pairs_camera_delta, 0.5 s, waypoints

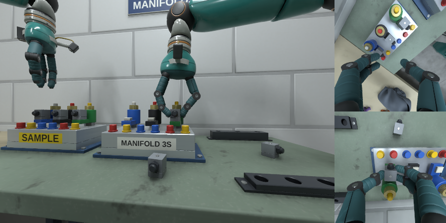R 21 0 285, -6 100 -1, -100 -6 6, 18, tips 0 -18 144, 12 18 145, -12 16 146. L -357 -89 318, 0 100 1, 55 1 -83, 45, tips 0 31 145, 12 -31 147, -12 -31 146. Base. Head 6 0. Camera 105, 0 -100 0

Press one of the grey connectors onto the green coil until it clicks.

R: position x=+0 y=-4 z=+0 rotation rx=-0.8 ry=+0.0 rz=-0.4 grip=-15 thumb thumb_x=+0 thumb_y=+25 thumb_z=-11 index index_x=+0 index_y=-19 index_z=-7 middle middle_x=+0 middle_y=-20 middle_z=-8 | L: position x=+0 y=+0 z=+2 rotation rx=+0.0 ry=+0.0 rz=+0.0 grip=-1 thumb thumb_x=+0 thumb_y=+1 thumb_z=+0 index index_x=+0 index_y=+1 index_z=+0 middle middle_x=+0 middle_y=+1 middle_z=+0 | base forward=+0 left=+0 turn_left=+0.0 | head pan=+0.0 tilt=-0.1
